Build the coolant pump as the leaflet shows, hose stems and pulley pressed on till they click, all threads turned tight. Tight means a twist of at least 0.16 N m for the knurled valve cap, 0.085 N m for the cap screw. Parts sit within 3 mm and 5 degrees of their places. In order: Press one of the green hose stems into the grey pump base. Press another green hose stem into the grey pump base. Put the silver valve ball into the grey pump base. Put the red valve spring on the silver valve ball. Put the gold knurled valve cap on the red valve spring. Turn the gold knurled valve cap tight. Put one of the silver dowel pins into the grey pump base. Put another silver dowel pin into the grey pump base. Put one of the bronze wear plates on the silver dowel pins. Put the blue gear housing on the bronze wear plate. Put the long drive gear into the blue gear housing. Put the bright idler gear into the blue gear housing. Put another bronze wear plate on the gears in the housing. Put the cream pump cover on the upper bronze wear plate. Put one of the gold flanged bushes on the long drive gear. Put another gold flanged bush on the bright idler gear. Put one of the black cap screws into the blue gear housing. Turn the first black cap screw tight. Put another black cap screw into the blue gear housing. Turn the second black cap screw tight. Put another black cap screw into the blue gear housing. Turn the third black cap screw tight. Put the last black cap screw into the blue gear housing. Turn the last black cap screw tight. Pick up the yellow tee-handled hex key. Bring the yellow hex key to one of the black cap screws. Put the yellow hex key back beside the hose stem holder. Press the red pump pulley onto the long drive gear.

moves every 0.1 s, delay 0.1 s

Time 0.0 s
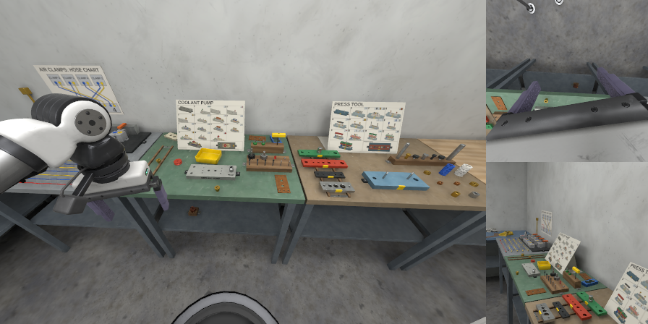C539 R440583305500600500403500476110e416545219 E486539

hold
E510507
E531521
E552535
E557539
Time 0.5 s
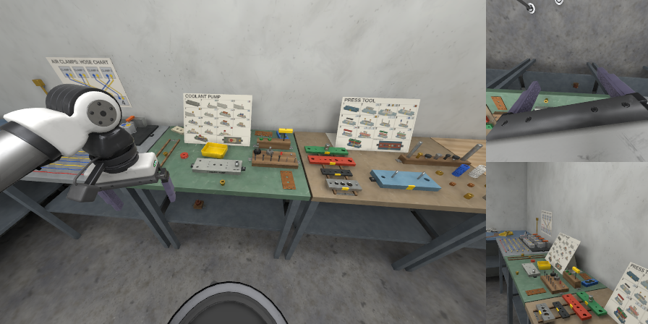C542 R445582310500600500402500482110e416544226 E490542

E542529
hold
hold
hold
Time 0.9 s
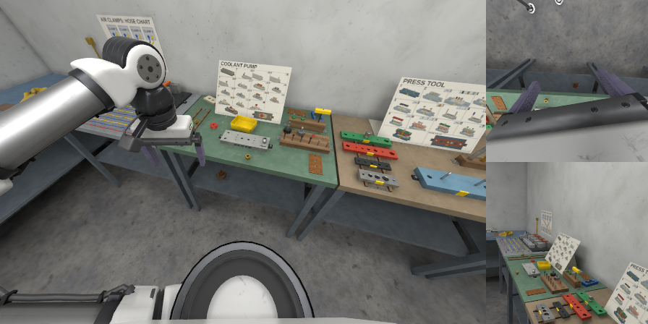C549 R460579320500600500400500500110e417541242 E500549

hold
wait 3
B506501497
B515503492
B527506487
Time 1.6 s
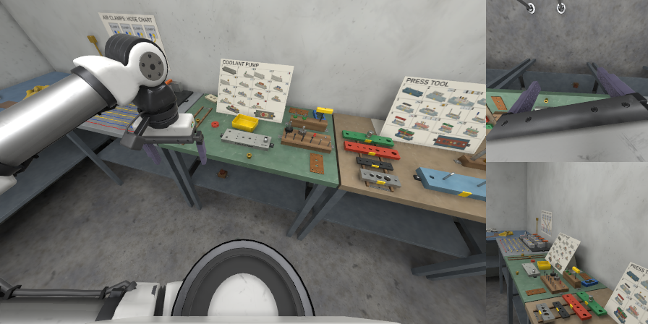C549 R460579320500600500400500500110e417542243 E500549

B537508482
B546509477
B553510474
B559511471
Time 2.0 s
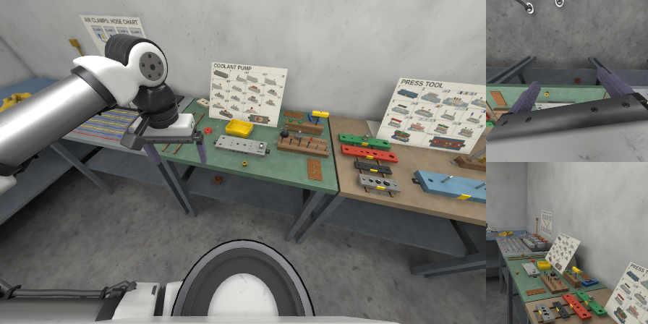C549 R460579320500600500400500500110e417542243 E500549

B564511469
B566512467
B566512467
B564512468
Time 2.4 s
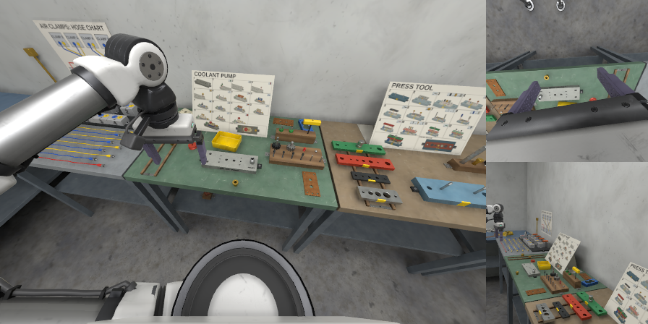C549 R460579320500600500400500500110e417541247 E500549

B560511470
B554510473
B547509476
B539507481
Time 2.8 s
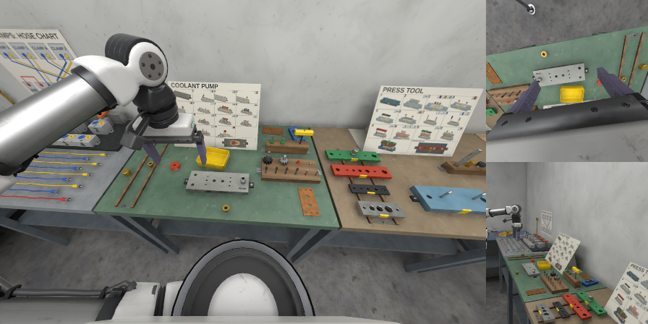C549 R460579320500600500400500500110e417541245 E500549

B530506485
B519504491
B508502496
hold
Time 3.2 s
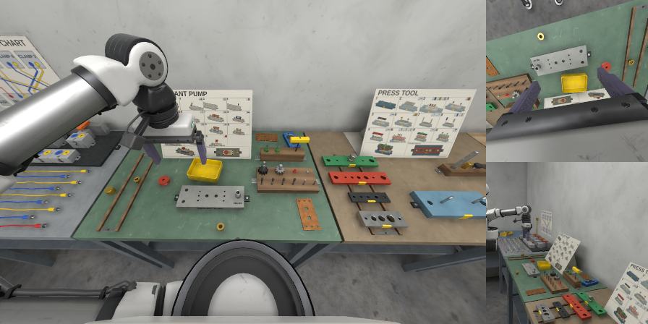C549 R460579320500600500400500500110e417541242 E500549

hold
hold
hold
hold
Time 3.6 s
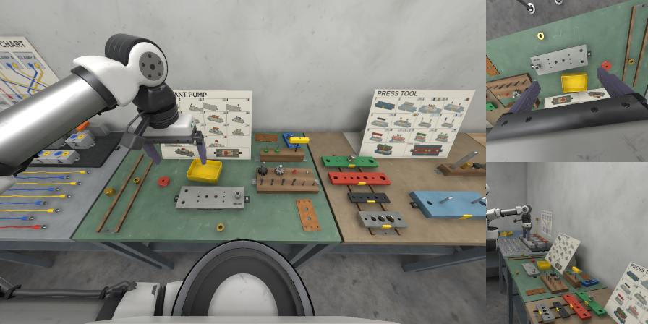C549 R460579320500600500400500500110e417541242 E500549

hold
R508497507500497500460
R518496516500495500460
R530503527500493500460e502498543
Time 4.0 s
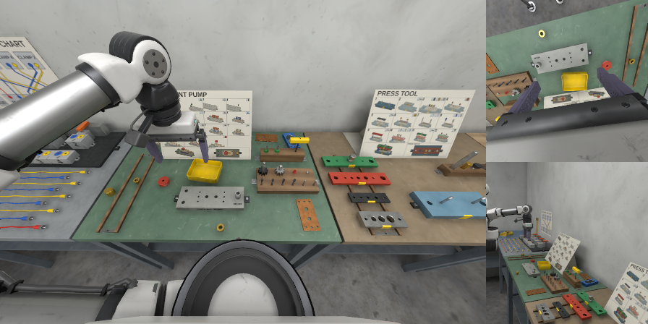C549 R463578322500600500400500497110e417541244 E500549

R538511535500492500500e505500555
R542517539500492500460e511495556
R542519538501492500460e512505558
R542521537501492500460e515509557
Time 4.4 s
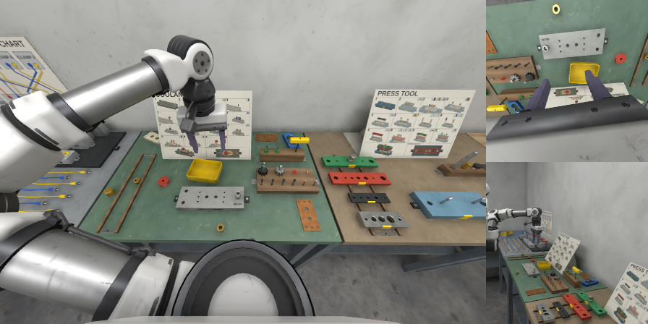C549 R481584339500600500401500484053e421540271 E500549

R541523538500492500473e520505553
R540523538501492500500e522513554
R540523537501492500500e523519553
R540525537501492499500
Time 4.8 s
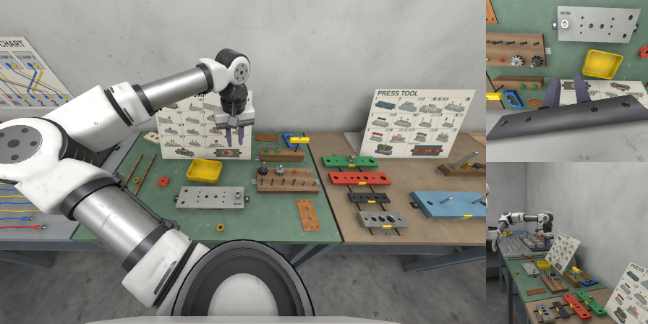C549 R499594355500600499404499473026e431545295 E500549

R540526537501492500500
R540526536501492500500
R539527536501492500500
R536528534501492500500
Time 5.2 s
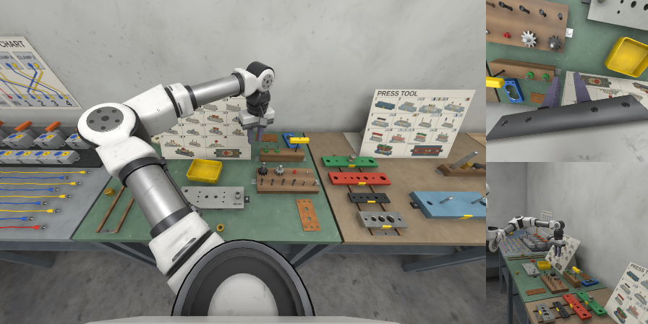C549 R516606370500600500408499461026e445549313 E500549

R533528531501493500500
R524525523501493499500
R515520515501494499500
R506511508
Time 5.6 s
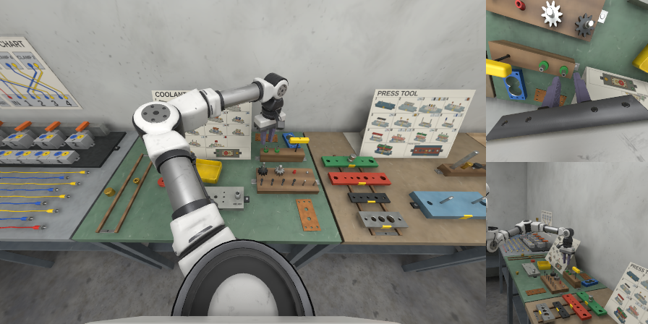C549 R527615379500600500412500453026e455554322 E500549

R502504503500499500500
hold
hold
R499508500
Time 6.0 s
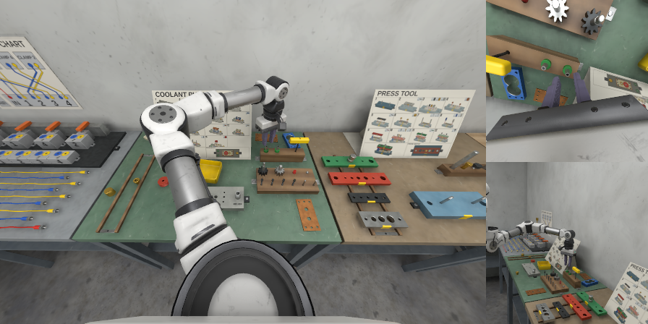C549 R528617381500600500413500451026e457555324 E500549

R499515500500500499500
R499518500
R499517500
R500513500
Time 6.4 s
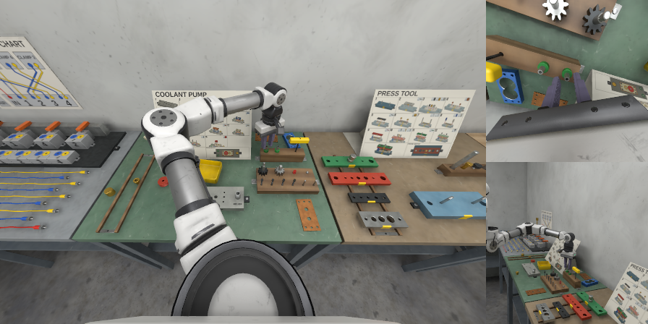C549 R528624381501600500413500451026e456559324 E500549

R500509500501500500474
hold
R500502500500500500500
R500500500
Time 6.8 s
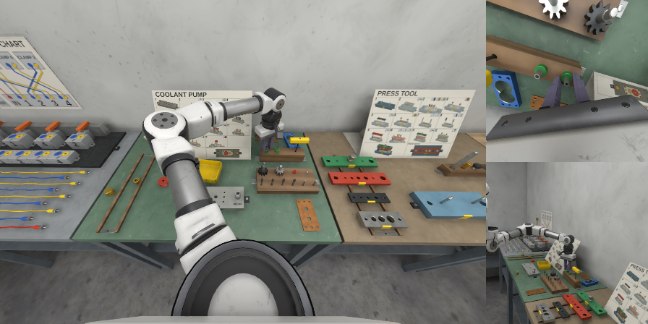C549 R528626381501600501413501451016e456560324 E500549

hold
hold
R500498500
R500488500
R497478498
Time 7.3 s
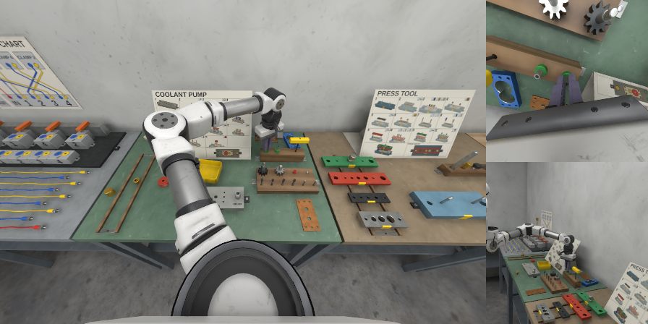C549 R528626381501600500413501451009e456559324 E500549

R484477490500498500500
R468481481500495500500
R455488474500494500500
R448495470499494500500
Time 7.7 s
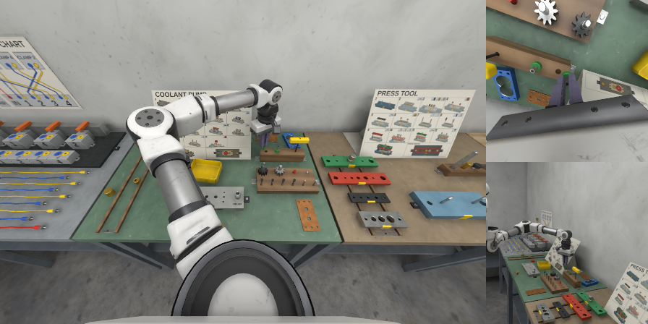C549 R521618377501600501414501448009e449555319 E500549

R446500468499493500500
R445502468499493500500
R445503468500493500500
R446505468500493500500
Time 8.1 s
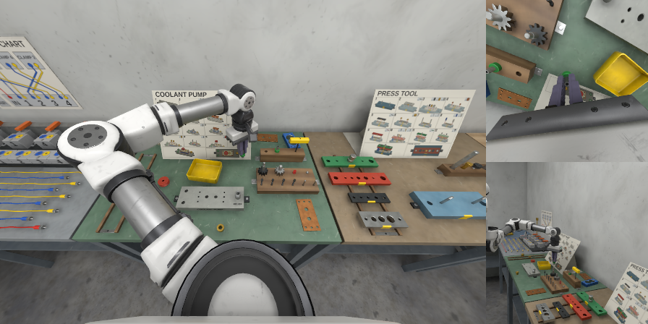C549 R495617362501600501421501439009e427553294 E500549

R446506468499493500500
R446507468499493500500
R446509468499493501500
R446510469500492501500
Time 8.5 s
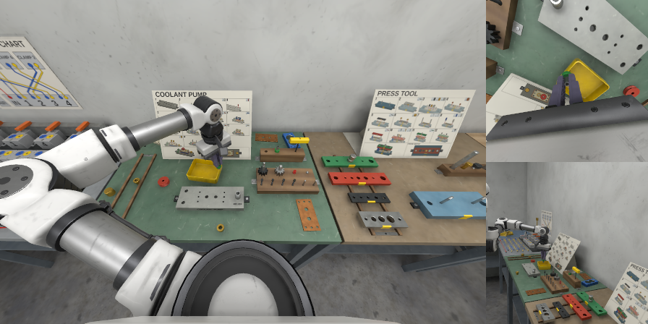C549 R471620348501600501428501431009e416554271 E500549

R448512471500492500500
R453513473500493500500
R465514479499494500500
R477514486499495500500
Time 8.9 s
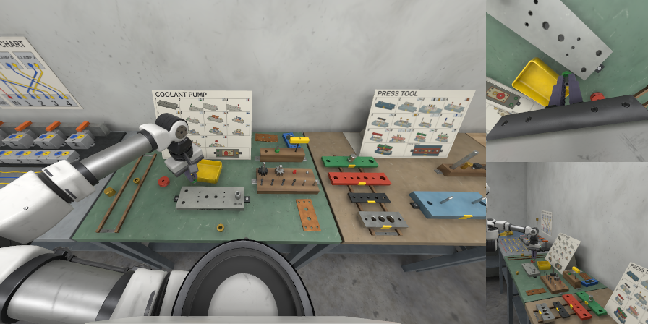C549 R450625336501600501436501423009e412558251 E500549

R488509493
R496503498500499501500
hold
hold
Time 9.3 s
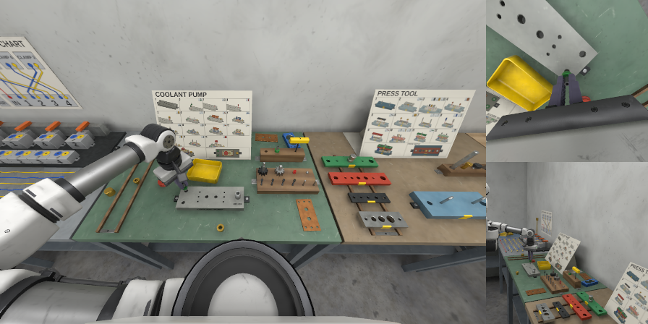C549 R445628333501600500439501421009e412559248 E500549

R500503501
R499506501
R499509500
R500509500
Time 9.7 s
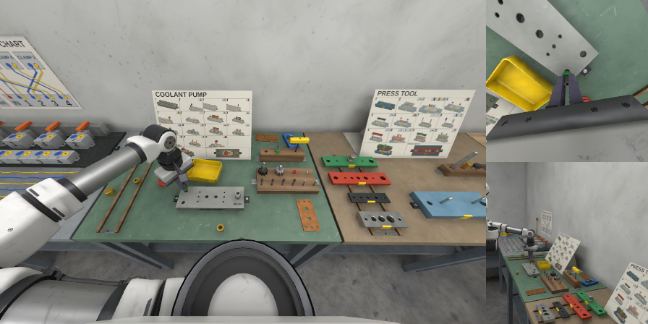C549 R445629333500600500439500421009e412559249 E500549

R500508500
R500508500
R500509500
R500510500
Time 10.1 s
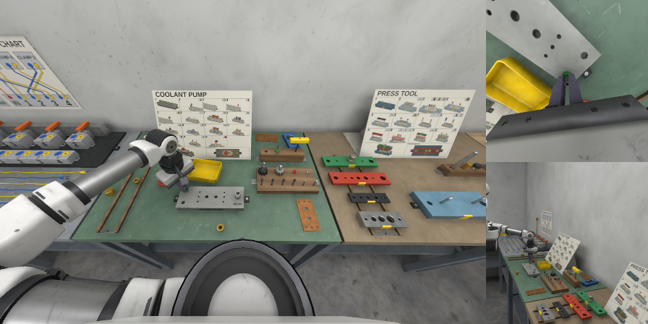C549 R445633333500600500439501421009e411561249 E500549

R500514500
R500517500
R500517500
hold
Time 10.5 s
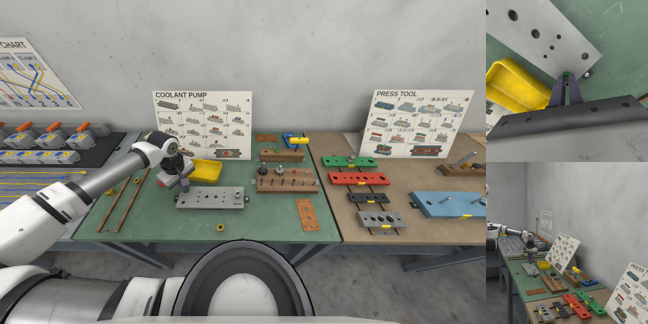C549 R445634334500600501439501421009e411562250 E500549

hold
R500509500
R500503500
R500500500
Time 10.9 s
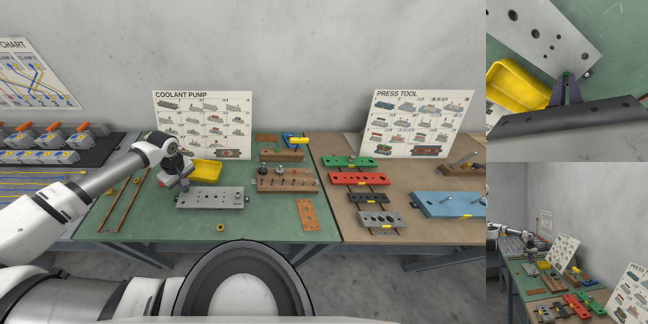C549 R445634334500600501439500421009e411561250 E500549

R500499500
R500498500
hold
hold
R500498500500500500513
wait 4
